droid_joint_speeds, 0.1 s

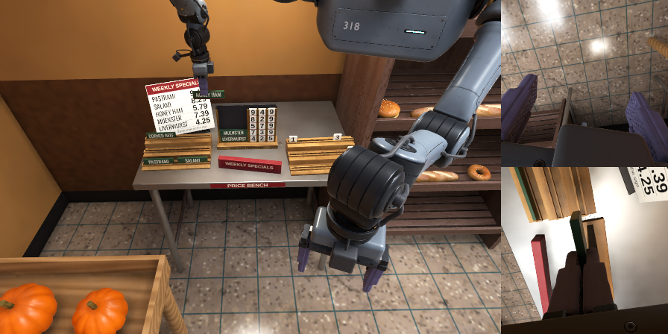R joints -43 110 -90 114 43 -4 -24, -96 -581 279, 0 -1 -100, -94 -35 0, 7. L joints 38 -16 -19 75 -1 -115 26, 568 -3 391, 0 0 -100, 0 -100 0, 94. Torso joints 669. Base. Camera 852 -40 857, -69 -26 -68, -34 94 -2

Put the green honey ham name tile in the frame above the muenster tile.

[-0.01, -0.36, -0.11, 0.32, 0.18, -0.44, -0.52, 1.00, 0.00, 0.00, 0.00, 0.00, 0.00, 0.00, 0.00, 0.00, 0.000, 0.000, 0.000, 0.00]
